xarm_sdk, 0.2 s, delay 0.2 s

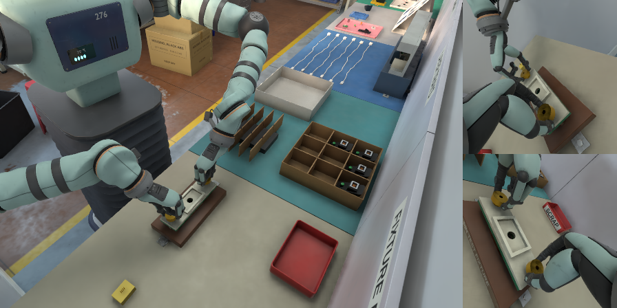R 476 -111 69, 0 -1 -100, 86 51 0, 11, tips 14 23 104, 13 56 105, 6 37 60. L 460 27 69, 0 1 -100, -12 99 1, 12, tips 12 -22 104, 13 -57 105, 5 -36 61. Base. Camera 817 -309 657, -45 55 -71, 75 66 3
right.set_servo_cartesian([475.6, -111.5, 68.9, -179.8, 0.3, 120.4])
right.set_gripper_position(120)
right.move_thumb(13.7, 22.6, 103.9)
right.move_index(12.5, 56.3, 105.1)
right.move_middle(5.7, 36.8, 59.9)
left.set_servo_cartesian([459.6, 27.3, 68.9, 179.2, 0.2, -173.3])
left.set_gripper_position(128)
left.move_thumb(11.8, -22.0, 104.0)
left.move_index(12.9, -57.4, 104.7)
left.move_middle(5.4, -36.1, 61.5)
base.move(0.0, 0.0, 0.0)

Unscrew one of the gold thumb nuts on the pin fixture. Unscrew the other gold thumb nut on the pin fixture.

right.set_servo_cartesian([476.0, -112.3, 69.9, -179.6, 0.0, 160.9])
right.set_gripper_position(0)
right.move_thumb(13.7, 37.6, 99.9)
right.move_index(15.5, 40.3, 100.1)
right.move_middle(5.7, 36.8, 55.7)
left.set_servo_cartesian([457.2, 25.8, 69.0, 179.4, -0.1, -133.1])
left.set_gripper_position(0)
left.move_thumb(14.6, -37.6, 99.8)
left.move_index(14.9, -43.4, 101.0)
left.move_middle(5.5, -36.1, 56.3)
base.move(-0.1, 0.0, 0.0)
